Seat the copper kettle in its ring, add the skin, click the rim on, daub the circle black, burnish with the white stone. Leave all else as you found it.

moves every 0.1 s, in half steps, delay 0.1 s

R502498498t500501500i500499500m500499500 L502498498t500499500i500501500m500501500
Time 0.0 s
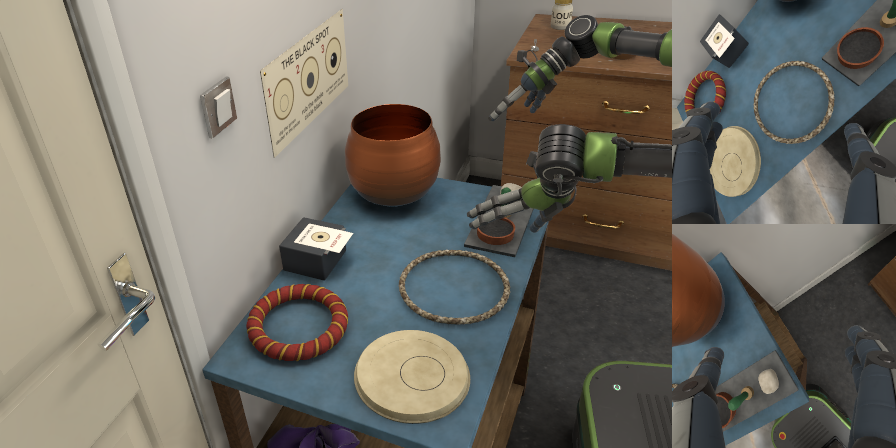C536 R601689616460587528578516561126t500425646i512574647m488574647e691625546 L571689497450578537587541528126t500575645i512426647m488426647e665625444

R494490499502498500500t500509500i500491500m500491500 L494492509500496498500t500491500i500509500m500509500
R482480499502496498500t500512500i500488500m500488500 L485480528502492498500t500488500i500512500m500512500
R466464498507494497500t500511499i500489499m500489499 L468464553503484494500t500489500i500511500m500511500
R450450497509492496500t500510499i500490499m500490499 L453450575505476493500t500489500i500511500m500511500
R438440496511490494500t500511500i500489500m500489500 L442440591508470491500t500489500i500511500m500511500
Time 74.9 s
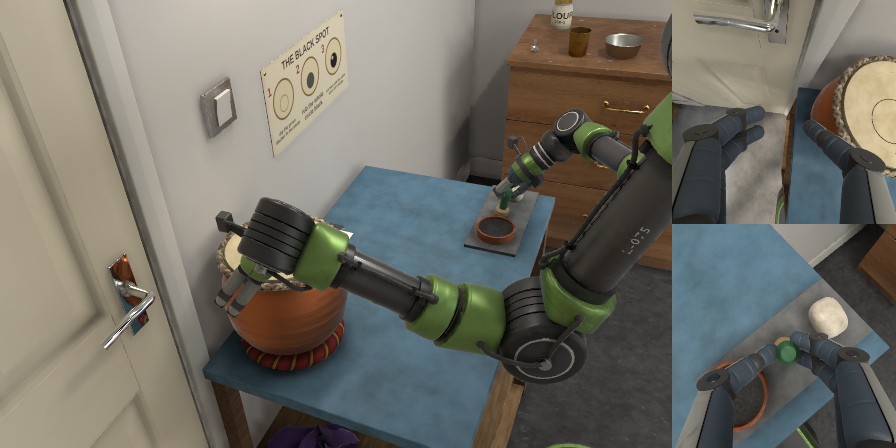C536 R589720570473585546587500550013t500486643i512515646m488518646e641656471 L455661428447582523540500592040t500529645i512472647m488472647e556650388

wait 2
R501476496
R496452487500496498500
R485434463499488496500
R471434436496478491500
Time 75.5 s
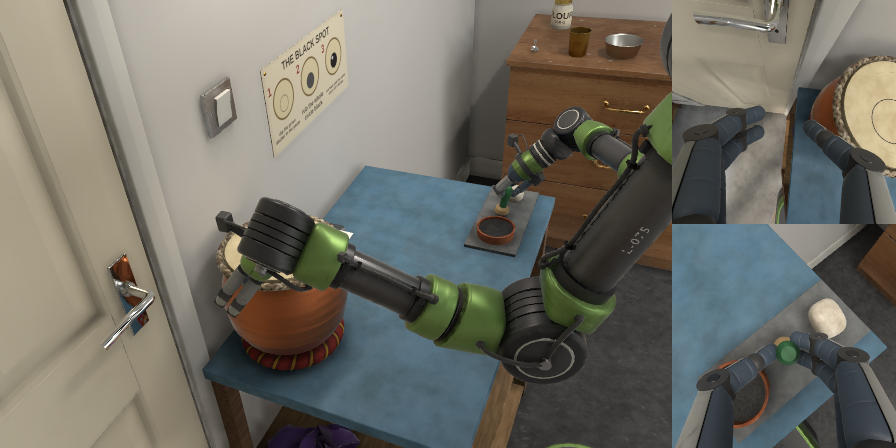C536 R589717569473585546586500550013t500486643i512515646m488518646e641656470 L455661428447582523540500592040t500529645i512472647m488472647e556650388

R460454411494470489500
R455476402494468487500
R461508413494472489500t500530483i500473487m500469484
R471530436496480491500
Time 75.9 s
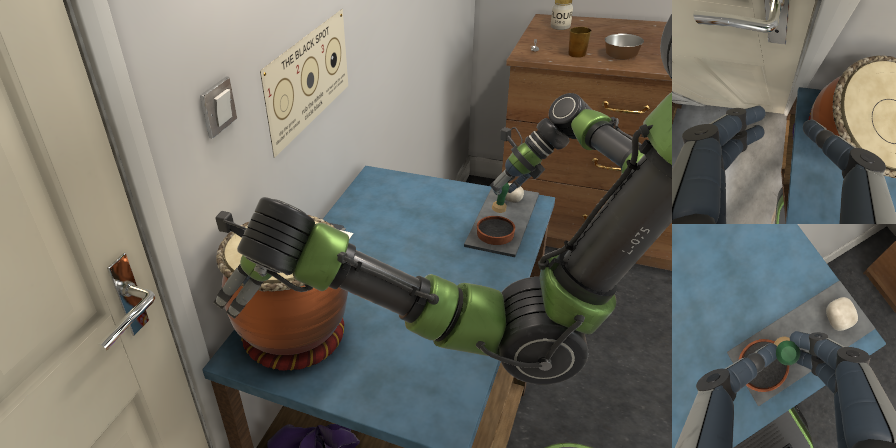C536 R583709558472587540579497561013t500486643i512515646m488518646e644655466 L455661428447582523540500592040t500529645i512472647m488472647e556650388

R485540461497488495500t500528485i500475488m500471486
R493538480
R499524494
hold
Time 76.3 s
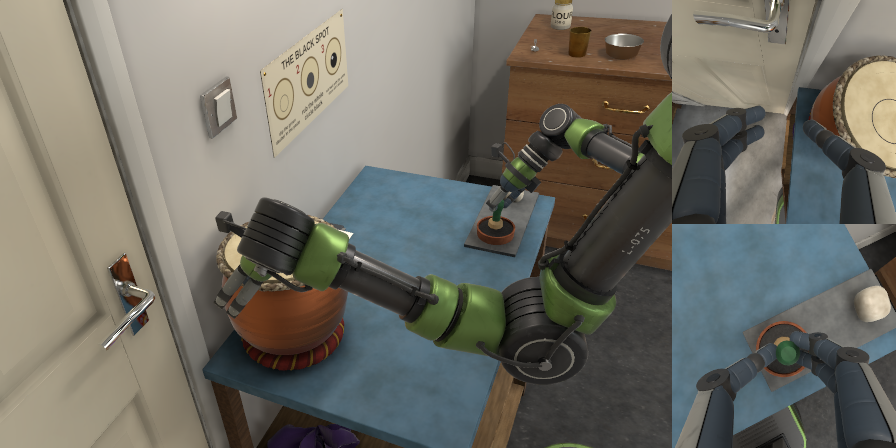C536 R579714550473589536573495568013t500486643i512515646m488517646e647655465 L455661428447582523540500592040t500529645i512472647m488472647e556650388

Rt500530483i500474487m500469484
Rt500534479i500470484m500466481
Rt500537475i500467481m500463478
Rt500538473i500466480m500461477
hold
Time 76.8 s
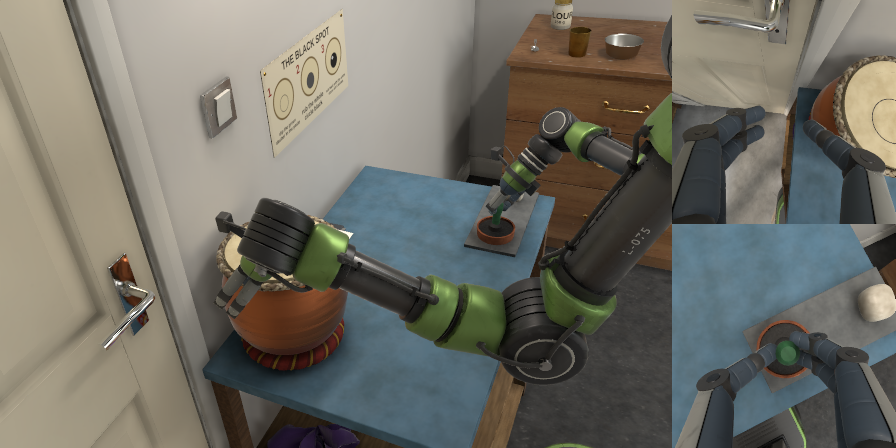C536 R579715549472589536573495568012t500486643i512514646m488517646e647655465 L455661428447582523540500592040t500529645i512472647m488472647e556650388

Rt500538474
R502500498
R500478498500498500500
R493452495
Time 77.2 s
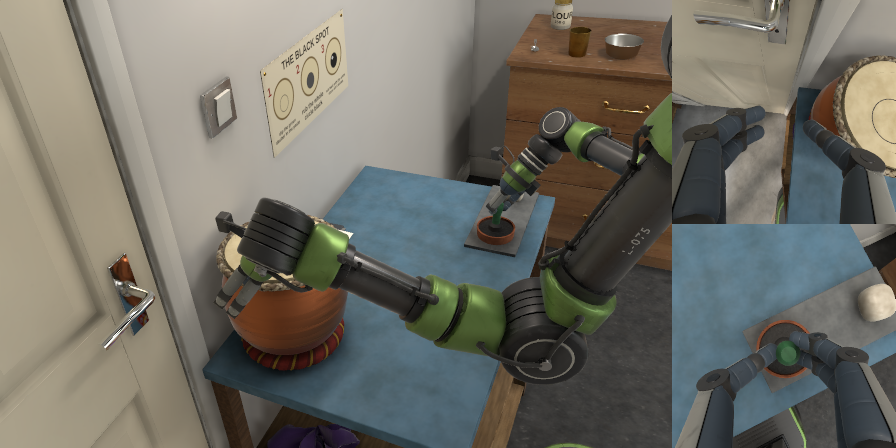C536 R579715549473589536573495568012t500486643i512514646m488517646e647655465 L455661428447582523540500592040t500529645i512472647m488472647e556650388

R469424482500494500500t500536476i500468481m500462478
R443410465500490500500t500531482i500472485m500466482
R418408448500484500500t500527486i500476488m500470485
R404410439500482502500
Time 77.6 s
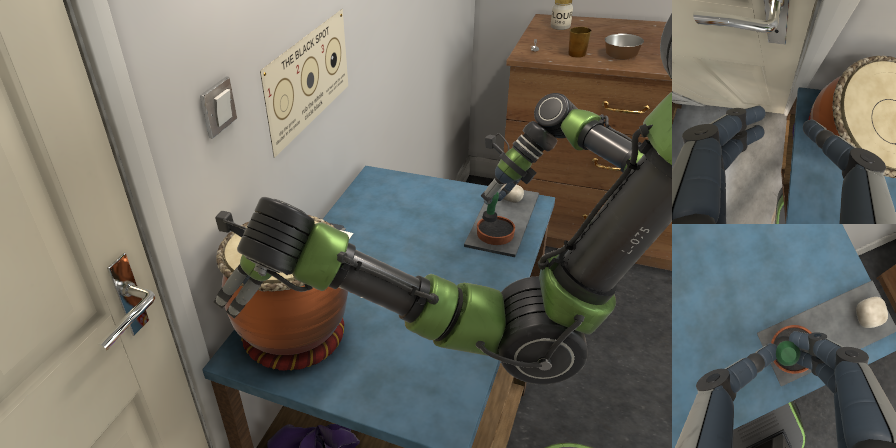C536 R574705546472589535570495571012t500486643i512514646m488517646e648655466 L455661428447582523540500592040t500529645i512472647m488472647e556650388

R394416435500480502500
R390420433500480502500t500531482i500473485m500467482
R389422432500480500500t500535478i500469483m500464479
R389424430498480500500t500538474i500467480m500461476
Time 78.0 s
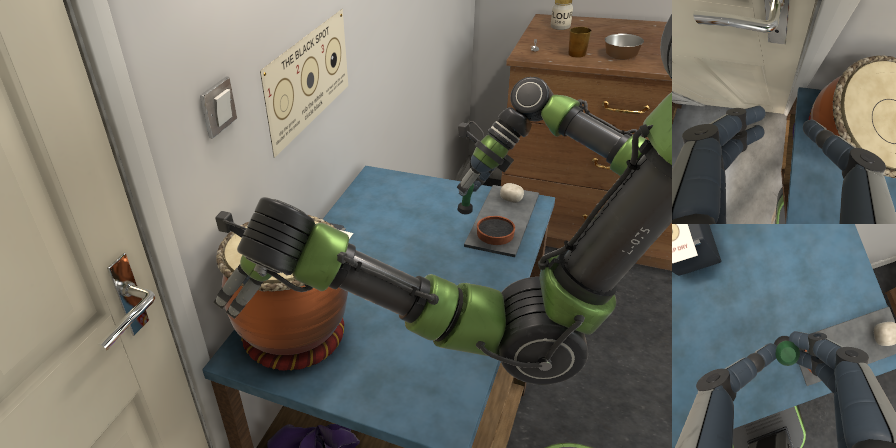C536 R557692537468589532563494578013t500486643i512514646m488517646e648656473 L455661428447582523540500592040t500529645i512472647m488472647e556650388

R389424430498480500500
R389424430498478502500
R389424430500478502500t500537475
R387426430500478502500t500536477i500469482m500462478
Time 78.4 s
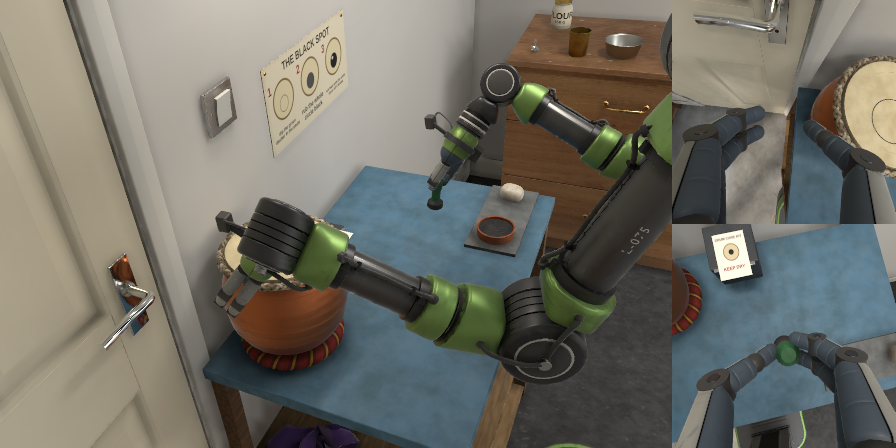C536 R539680526465589528554494584012t500486643i512513645m488517646e640657482 L455661428447582523540500592040t500529645i512472647m488472647e556650388

R387428430500480500500t500531482i500473485m500466481
R385430430500480500500t500526486i500477488m500469484
R383436429500478500500
R381440427500478502500
